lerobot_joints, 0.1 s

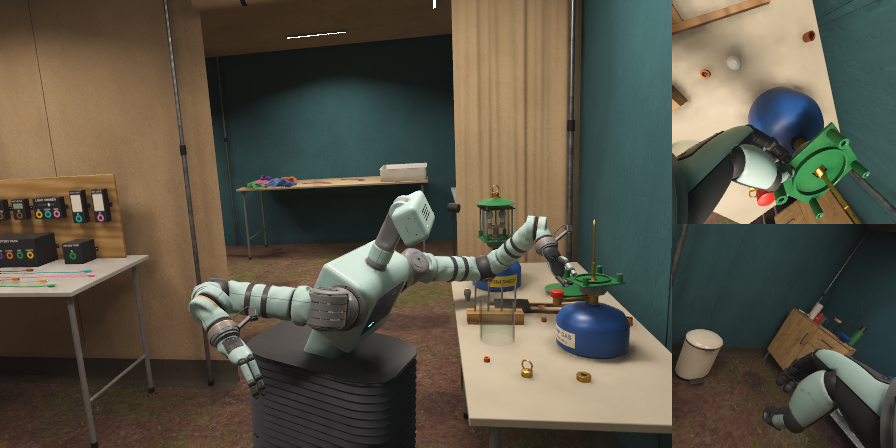R joints -64 23 92 123 138 -59 11, 189 -578 144, 35 5 -94, 75 -61 25, 29, tips 12 18 104, 17 60 105, 4 60 105. L joints 71 69 -4 104 119 -92 -161, 671 226 192, 64 -76 -1, 0 -1 100, 0, tips 13 -41 102, 18 -51 104, 3 -52 103. Torso joints 23. Base. Camera 829 -1295 638, -51 84 -18, 86 51 -7
{"right_j1.pos": -64.0, "right_j2.pos": 23.1, "right_j3.pos": 91.9, "right_j4.pos": 123.3, "right_j5.pos": 137.6, "right_j6.pos": -58.7, "right_j7.pos": 11.2, "right_grip.pos": 37, "right_thumb_x.pos": 12.3, "right_thumb_y.pos": 18.4, "right_thumb_z.pos": 104.1, "right_index_x.pos": 17.4, "right_index_y.pos": 60.4, "right_index_z.pos": 105.2, "right_middle_x.pos": 3.5, "right_middle_y.pos": 60.5, "right_middle_z.pos": 104.8, "left_j1.pos": 71.1, "left_j2.pos": 69.3, "left_j3.pos": -3.8, "left_j4.pos": 103.6, "left_j5.pos": 118.5, "left_j6.pos": -92.1, "left_j7.pos": -161.0, "left_grip.pos": 0, "left_thumb_x.pos": 13.1, "left_thumb_y.pos": -40.9, "left_thumb_z.pos": 102.0, "left_index_x.pos": 17.8, "left_index_y.pos": -50.5, "left_index_z.pos": 103.9, "left_middle_x.pos": 2.8, "left_middle_y.pos": -51.7, "left_middle_z.pos": 103.3, "t1.pos": 23.1, "forward.pos": 0.0, "left.pos": 0.0, "turn_left.pos": 0.0}

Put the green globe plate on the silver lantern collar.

{"right_j1.pos": -64.0, "right_j2.pos": 23.1, "right_j3.pos": 91.9, "right_j4.pos": 123.3, "right_j5.pos": 137.6, "right_j6.pos": -58.7, "right_j7.pos": 11.2, "right_grip.pos": 37, "right_thumb_x.pos": 12.4, "right_thumb_y.pos": 18.2, "right_thumb_z.pos": 104.1, "right_index_x.pos": 17.3, "right_index_y.pos": 60.6, "right_index_z.pos": 105.2, "right_middle_x.pos": 3.6, "right_middle_y.pos": 60.0, "right_middle_z.pos": 104.9, "left_j1.pos": 70.8, "left_j2.pos": 69.1, "left_j3.pos": -3.7, "left_j4.pos": 103.7, "left_j5.pos": 118.2, "left_j6.pos": -91.9, "left_j7.pos": -161.2, "left_grip.pos": 0, "left_thumb_x.pos": 18.8, "left_thumb_y.pos": -73.8, "left_thumb_z.pos": 77.1, "left_index_x.pos": 16.1, "left_index_y.pos": -23.5, "left_index_z.pos": 88.2, "left_middle_x.pos": 3.4, "left_middle_y.pos": -43.4, "left_middle_z.pos": 100.0, "t1.pos": 23.1, "forward.pos": -0.1, "left.pos": 0.0, "turn_left.pos": 0.0}
